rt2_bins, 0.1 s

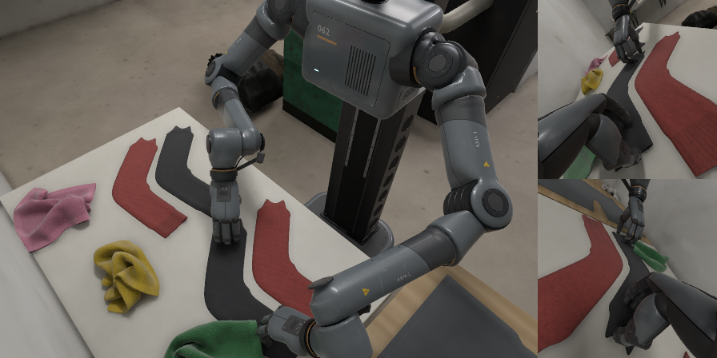R 503 -6 141, 0 1 -100, 71 71 0, 43, tips 17 17 124, 26 76 125, 6 76 124, -15 77 121. L 604 282 143, 0 0 -100, -16 99 0, 43, tips 17 -17 124, 26 -77 125, 6 -77 124, -15 -77 121. Base. Camera 840 459 953, -47 -48 -74, -71 71 0

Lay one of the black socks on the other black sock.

0 128 128 128 128 128 128 140 128 128 128 128 128 128 128 128 128 128 128 128 128 128 128 128 128 128 139 128 128 128 128 128 128 128 128 128 128 128 128 128 128 128
